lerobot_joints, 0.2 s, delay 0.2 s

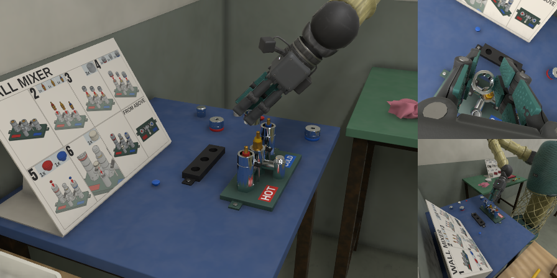R joints 113 19 61 111 57 49 84, 769 129 1030, 60 29 -75, 43 -90 0, 33. Torso joints 675. Camera 335 876 1390, 52 -73 -45, -82 -58 -1
{"j1.pos": 113.2, "j2.pos": 19.5, "j3.pos": 61.3, "j4.pos": 110.8, "j5.pos": 57.4, "j6.pos": 49.0, "j7.pos": 84.4, "grip.pos": 30, "t1.pos": 675.0}

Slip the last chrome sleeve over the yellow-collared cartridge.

{"j1.pos": 110.0, "j2.pos": 21.2, "j3.pos": 59.2, "j4.pos": 112.0, "j5.pos": 51.9, "j6.pos": 49.7, "j7.pos": 88.0, "grip.pos": 21, "t1.pos": 675.0}
